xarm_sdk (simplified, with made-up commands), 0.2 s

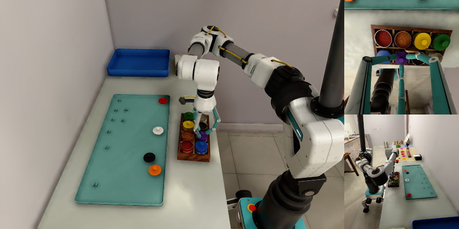R 378 -159 75, -3 -3 -100, -50 -86 4, 30, tips 0 -21 199, 19 11 199, -18 11 199. Base. Camera 482 488 753, 2 -74 -67, -100 -3 0
arm.set_servo_cartesian([377.9, -159.4, 75.0, 177.9, 0.7, -30.3])
arm.set_gripper_position(145)
arm.move_thumb(0.0, -21.1, 199.0)
arm.move_index(18.8, 10.9, 199.0)
arm.move_middle(-18.5, 10.6, 199.2)
base.move(0.0, 0.0, 0.0)

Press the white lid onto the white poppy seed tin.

arm.set_servo_cartesian([393.0, -164.1, 91.9, 177.9, 0.7, -30.3])
arm.set_gripper_position(147)
arm.move_thumb(0.0, -21.2, 199.0)
arm.move_index(18.4, 10.8, 198.8)
arm.move_middle(-19.0, 11.1, 199.0)
base.move(-0.1, 0.0, 0.0)
